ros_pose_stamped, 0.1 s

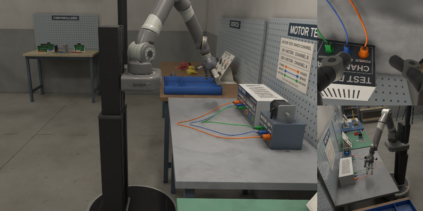R 524 367 192, 42 6 -91, -14 99 0, 60, tips 0 -42 176, 30 125 157, 0 41 178, -30 125 156. Base. Camera 207 -1587 625, -3 95 -30, 100 4 1
pose: {position: {x: 0.5244, y: 0.3671, z: 0.1922}, orientation: {x: -0.070, y: 0.974, z: 0.016, w: 0.216}}
gripper: {position: 0.0596}
thumb: {thumb_x: 0.0000, thumb_y: -0.0423, thumb_z: 0.1756}
index: {index_x: 0.0303, index_y: 0.1247, index_z: 0.1568}
middle: {middle_x: 0.0000, middle_y: 0.0405, middle_z: 0.1781}
ring: {ring_x: -0.0303, ring_y: 0.1252, ring_z: 0.1565}
base: {forward: 0.0000, left: 0.0000, turn_left: 0.000}

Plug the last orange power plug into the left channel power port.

finished: true
